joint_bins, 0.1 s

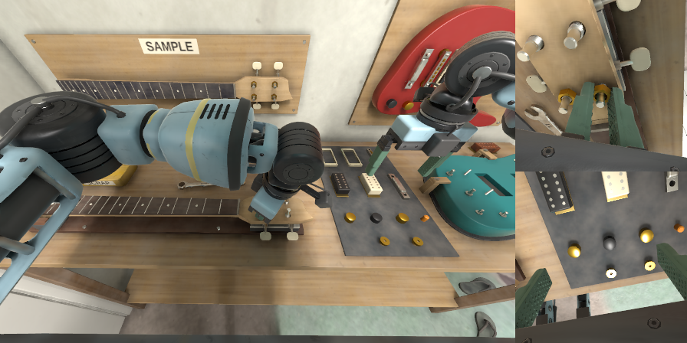R joints 130 58 -89 107 -81 99 50, 479 -309 1016, 0 0 -100, -1 -100 0, 110. L joints 123 5 -95 101 88 -98 154, 426 -11 928, 13 22 -97, -85 52 0, 16. Torso joints 398. Base. Camera 197 1 1303, 69 0 -72, 1 -100 0

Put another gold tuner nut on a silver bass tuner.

128 128 128 128 128 128 128 253 128 130 128 133 124 130 112 0 128 128 128 128
